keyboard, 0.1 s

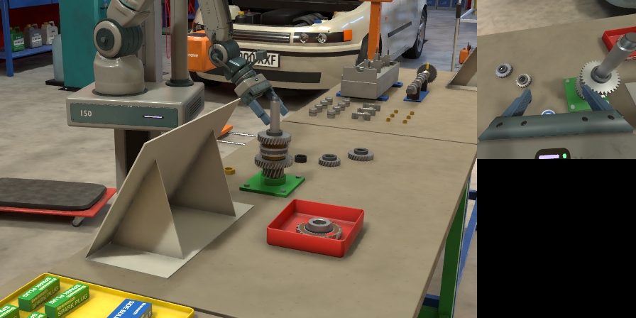R 106 456 1830, 63 71 -31, -45 1 -89, 103. Base. Camera 1420, 0 30 95, 100 -1 0

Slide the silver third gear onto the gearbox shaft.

> d21 f4 w13 q2 x3
